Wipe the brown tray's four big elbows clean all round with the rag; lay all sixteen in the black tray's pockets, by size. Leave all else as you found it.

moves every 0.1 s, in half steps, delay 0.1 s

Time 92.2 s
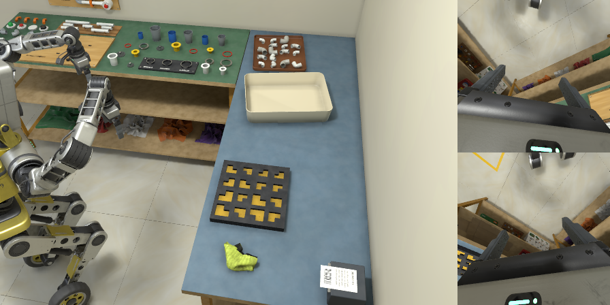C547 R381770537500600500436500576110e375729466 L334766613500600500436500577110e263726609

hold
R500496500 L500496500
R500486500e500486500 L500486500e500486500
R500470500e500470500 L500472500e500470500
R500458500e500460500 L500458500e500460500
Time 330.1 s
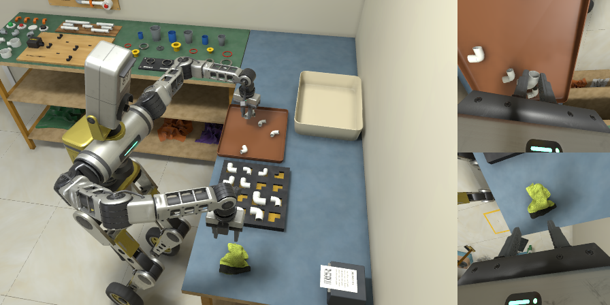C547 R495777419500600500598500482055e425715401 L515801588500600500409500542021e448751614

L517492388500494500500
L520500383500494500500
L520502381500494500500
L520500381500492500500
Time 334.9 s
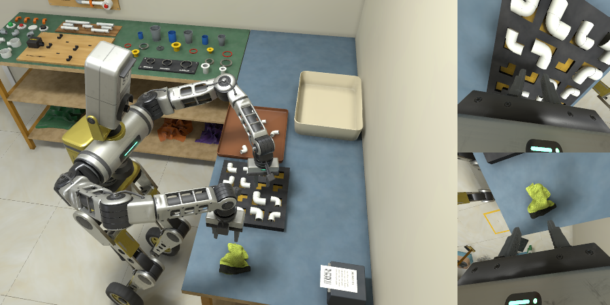C547 R495777418500600500598500482055e425715401 L526801498501600500400501494032e492731560

L471502616502478501500
L471500616502478501500
L471502616502478501500
L471502616502478501500
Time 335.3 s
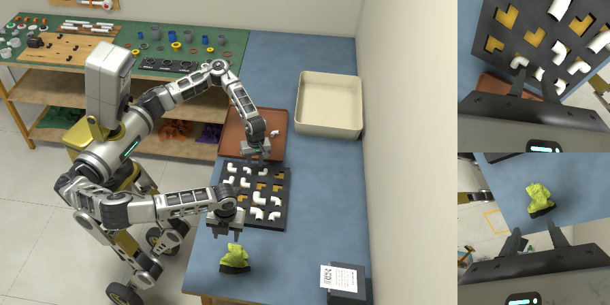C547 R495777418500600500598500482055e425715401 L520801523501600500403501477032e483733584

L471500616502478501500
L472500614501478503500
L473502613499478502500
L477516594500482500500
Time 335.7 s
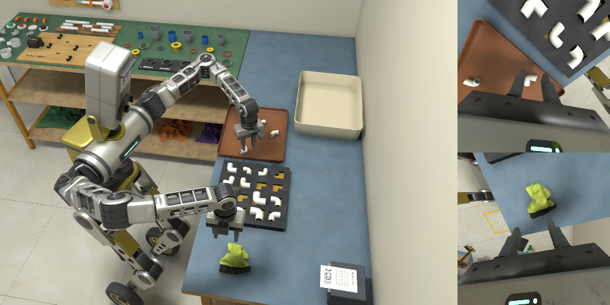C547 R495777419500600500598500482055e425715401 L514802548500600499408500462032e468740603

L482530567502486501500
L490532536
L498524515
L501514503
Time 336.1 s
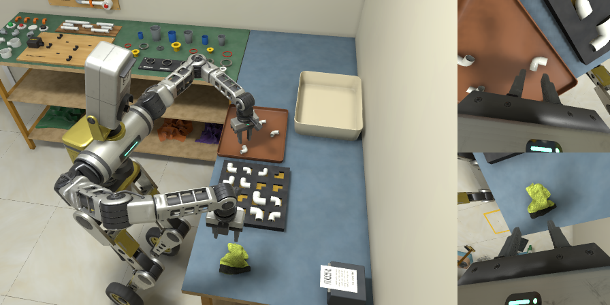C547 R495777419500600500598500482055e425715401 L511807557500600500410500456032e461745608

hold
hold
hold
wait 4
L498514499
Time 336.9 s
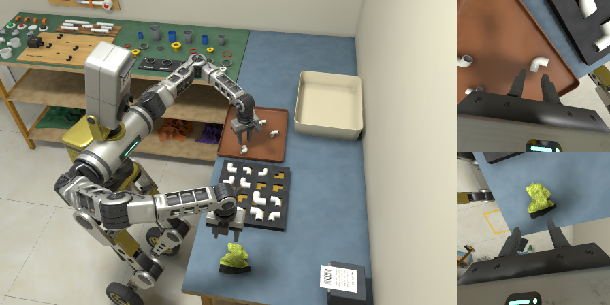C547 R495777419500600500598500482055e425715401 L511808557500600500410500456032e461745608

L498528499
L498534499
L500532500
L500524500
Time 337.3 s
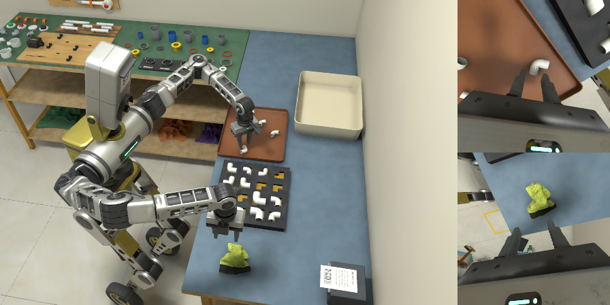C547 R495777419500600500598500482055e425715401 L511814557500600500410500456032e462745607

L500514500
L500506500
L500502500501500498468
hold
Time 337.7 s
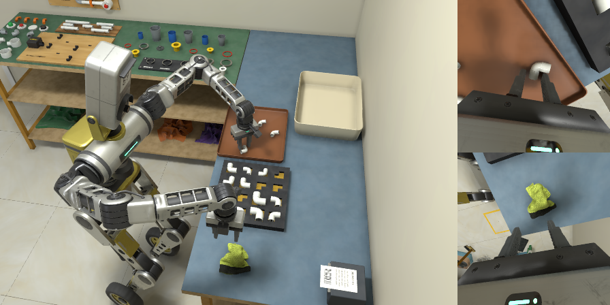C547 R495777419500600500598500482055e425715401 L511816557500600500410500456031e462745607

L500500500
hold
L500498500
L500490500
L500476500
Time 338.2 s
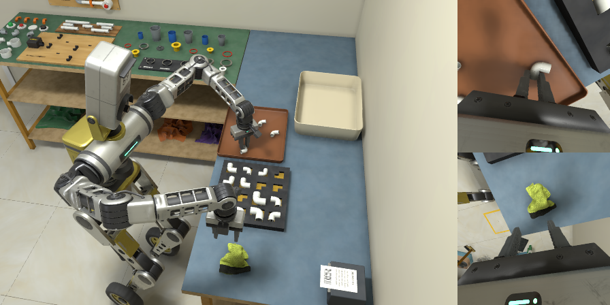C547 R495777419500600500598500482055e425715401 L511816557500600501410500456017e462745607

L500454500
L505438496500502500500
L524438477500512500500
L544450455500522500500
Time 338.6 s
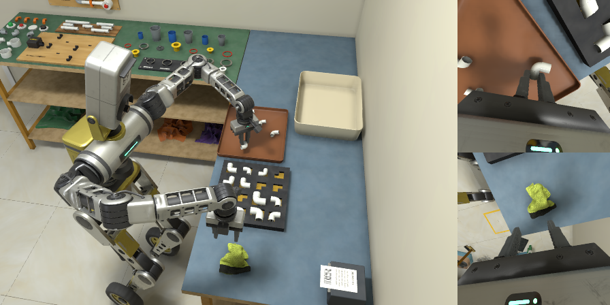C547 R495777419500600500598500482055e425715401 L512806556501600500410501457017e463744607

L564472434499530502500
L578490423500534500500
L584498418500538500500
L582502417500538500500
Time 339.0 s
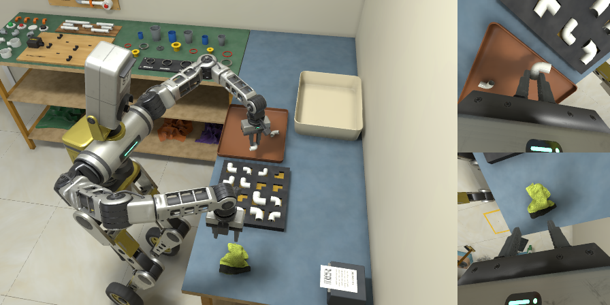C547 R495777419500600500598500482055e425715401 L526800542500600500402500479017e479737591

L582502417498538499500e562486400
L580502420499538497500
L575508429499534497500
L562516442499528497500
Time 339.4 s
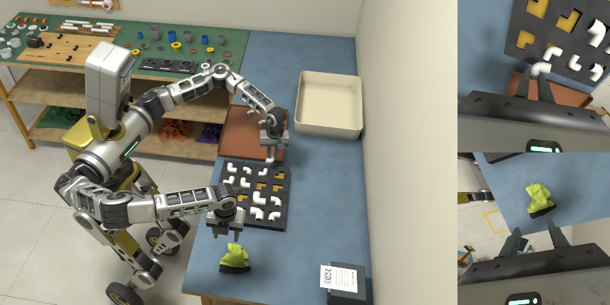C547 R495777419500600500598500482055e425715401 L544801524500600500400499507017e491736568

L537518467499516497500
L515518488
L503510499500500500500
hold
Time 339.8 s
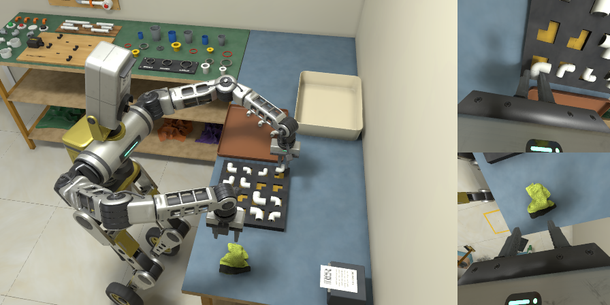C547 R495777419500600500598500482055e425715401 L550804517500600500402500517017e494739561

L499500502500500500500
hold
hold
L502516501
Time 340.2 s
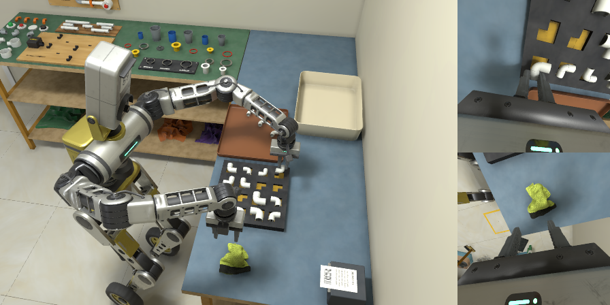C547 R495777419500600500598500482055e425715401 L550804517500600500402500517017e493739561

L500530500
L500538500
L500534500
L500524500
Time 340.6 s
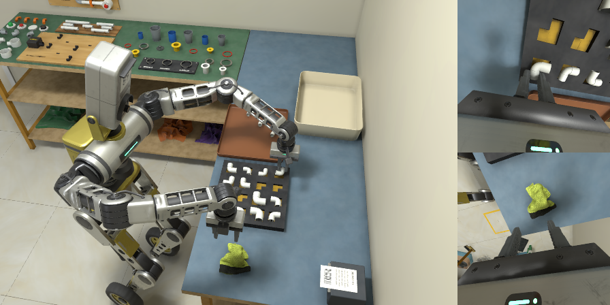C547 R495777419500600500598500482055e425715401 L550811518500600500402500517017e494742560

L500514500
hold
L500504500500500500510
L500504500500500500508
